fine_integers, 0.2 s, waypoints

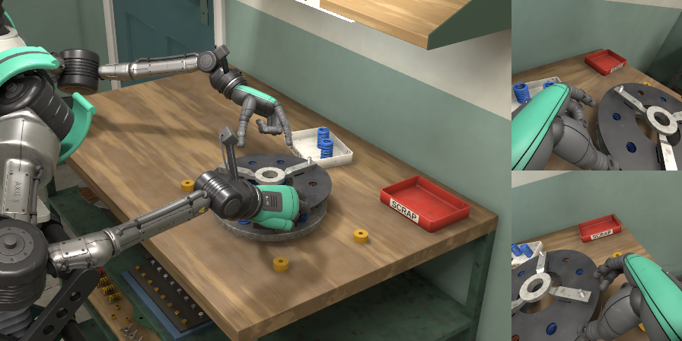R 412 -366 83, 35 65 -67, 87 -49 -1, 61, tips 15 6 125, 22 90 126, 6 74 122, -10 40 66, -21 39 60. L 541 -146 90, -36 -65 -67, -88 48 0, 60, tips 15 4 125, 15 -98 125, 6 -44 74, -10 -40 66, -21 -39 60. Base. Camera -244 -1310 796, 48 73 -48, 84 -55 0
41235,-36609,8349,-21978,-12796,-9595,6112,1465,564,12498,2211,8980,12627,560,7371,12157,-962,3990,6578,-2105,3883,5977,54125,-14555,8964,12014,-20385,5392,5971,1495,411,12470,1491,-9757,12548,598,-4364,7431,-981,-4002,6611,-2144,-3919,5951,0,0,0

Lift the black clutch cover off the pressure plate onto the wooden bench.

41227,-36608,8343,-21976,-12786,-9577,7029,1465,-1236,12298,1511,10580,12327,560,4471,8057,-967,3985,6564,-2082,3876,5983,54140,-14547,8972,12013,-20392,5405,5899,1503,400,12473,1497,-9751,12552,594,-4375,7360,-986,-4053,6590,-2094,-3918,5906,8,0,2
